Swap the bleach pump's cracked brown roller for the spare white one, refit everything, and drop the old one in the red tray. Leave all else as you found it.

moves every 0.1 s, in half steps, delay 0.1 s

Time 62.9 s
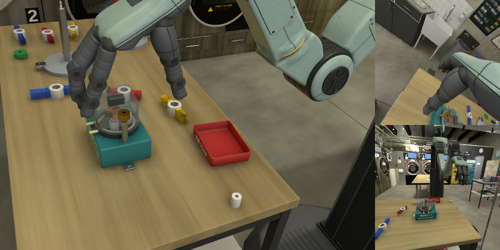C536 R486571363500600500408500461115t519487648i527625649m505626650r484626645e566576405

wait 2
Ri501500500m501500500r500488501
Ri502500500m502500500r500451492
Ri503500500m502500500r502430465
Rm502500500r503441438
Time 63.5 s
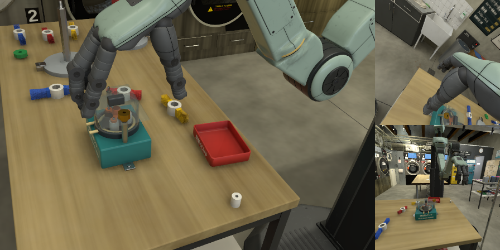C536 R486571363500600500408500461115t519487648i529625649m507626650r483591643e566576405

Rr504473445
hold
Rr500500491
Ri500499500
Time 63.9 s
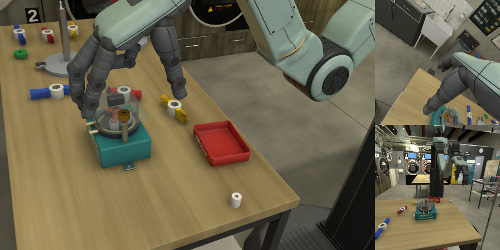C536 R486571363500600500408500461115t519487647i530625649m508626650r487548581e566576405

R499502506500496500500t500504501i500494501m500496500
R496508515500490500500t500507501i500491501m500493500
R491518533500476502500t500510501i500489500m500490500
R488528553498462502500t500510500i500490500m500489500
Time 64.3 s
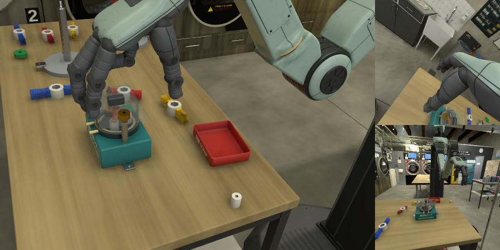C536 R486572366500600500411500455107t520493649i530617650m508620650r487548580e566576407

R483534570498454500500t500510500i500490500m500489500
R479538578498448500500t500510500i500490500m500489500
R479540580498444502500t500511500i500489500m500490500
R479542580498444502500t500511500i500489500m500489500
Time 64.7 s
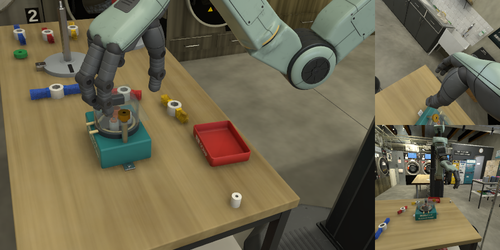C536 R482580381499600499433499426080t520505649i530603650m508606650r487548580e564578419

R477540579498444502500t500511500i500489500m500489500
R479540580498444502500t500510500i500489500m500489500
R480536574498450500500t500510500i500489500m500489500
R482530562498458500500t500509500i500495500m500490500
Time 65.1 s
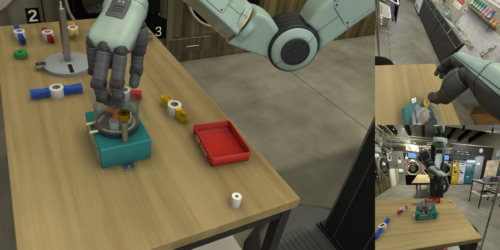C536 R477589398499600497470496405053t520519649i530589650m508592650r487548580e559575431

R489522545500468500500t500508500i500496500m500495500
R494514527500480500500t500503500m500497500
R496506514500490500500t500503500
Rt500508499i500495499m500494499r500500499
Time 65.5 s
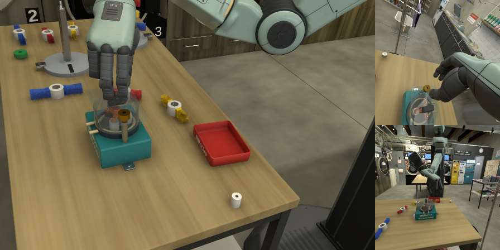C536 R475594407500600495491495401039t520527649i530584650m508585650r487548580e553569437

R500502500t500501500i501500500m500499500r499500500
Rt500499500r500500501
Rt500497500r500500501
Rt500499500i500501500
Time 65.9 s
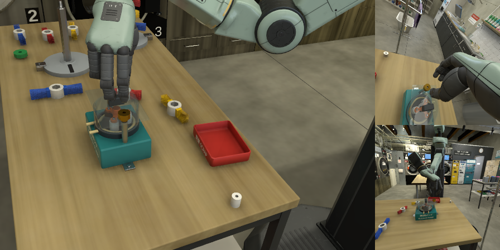C536 R475594407500600495491495400036t520529649i531583650m508583650r487548580e552568438

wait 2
R500500500500510500500
R502504500500524500500
R502508498500544500500
R502512498500562500500
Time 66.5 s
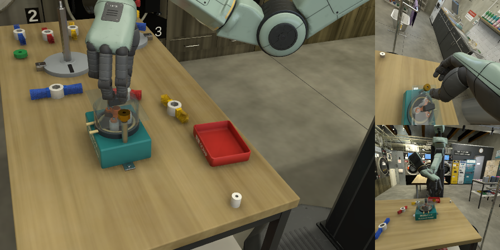C536 R475594407500600496483496402036t520528649i531583650m508583650r487548580e554570437

R505514497502574502500
R505516497502580502500
R503516496500582500500
R503516496500582500500
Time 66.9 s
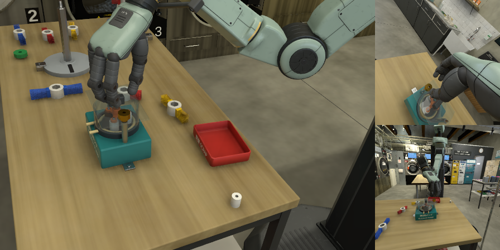C536 R475597407497600497435496425036t520528649i531584650m508583650r487548580e568582435

R503514496500572502500
R502512498502560502500
R500520498502542500500
R500530498502526500500
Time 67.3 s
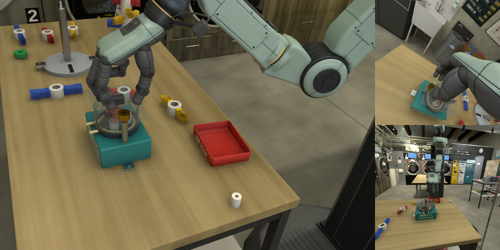C536 R476600406496600498405495470036t520528649i531584650m508583650r487548580e578589429

R500534500502512500500
R500528500
R500516500
hold
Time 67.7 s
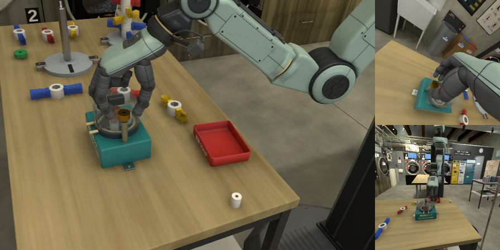C536 R475607406496600499402496482036t520528649i531584650m508583650r487548580e582591428

hold
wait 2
Rt500503500i500496500m500497500
Rt500505500i500495500m500495500
Ri500495500m500495500
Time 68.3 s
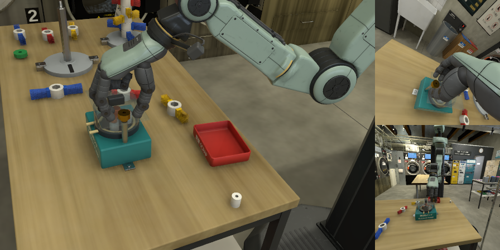C536 R476607406495600500402495482033t520530649i531582650m508582650r487548580e582591428

Rt500504500i500495500m500495500
Rt500504500i500495500m500495500
Rt500504500i500495500m500495500
Rt500499500i500494500m500495500
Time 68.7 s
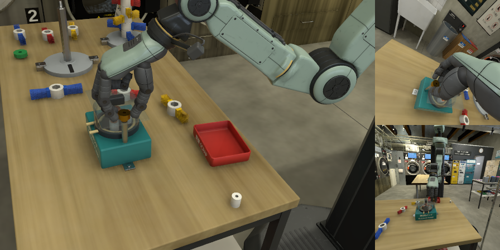C536 R476607406496600500402496482022t520535649i531575650m508575650r487548580e582591428

Ri500494500m500495500
Ri500494500m500500499
Rt500507498i499497498m500497498r500500499
Rt501521494i498492496m500491495r500500497
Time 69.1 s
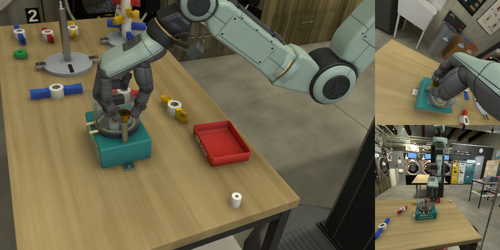C536 R475607406495600500402495482019t520533649i531570651m508573650r487548580e582591428

Rt502526492i497489495m499488495r500500496
R500500500500484500500m499488495r500500496
R500500500500454500500t502523493i498488496r500500496
R500500502498432500500r500500497
